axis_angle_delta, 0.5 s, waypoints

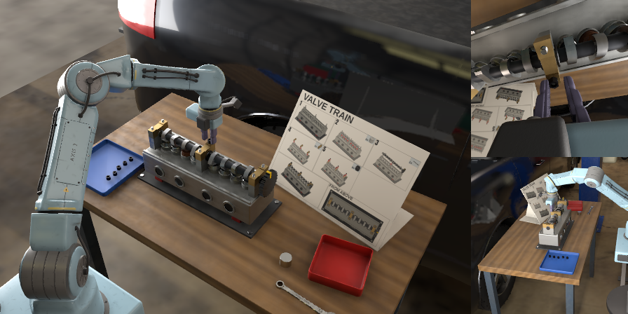R 624 12 192, 0 0 -100, 5 100 0, 21. Base. Camera -224 -666 1030, 63 44 -64, 57 -82 0

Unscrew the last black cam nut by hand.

position: 0.0 0.0 0.0; rotation: -0.07 -0.08 0.99 0.3; gripper: 0.0
base: 0.0 -0.1 0.0
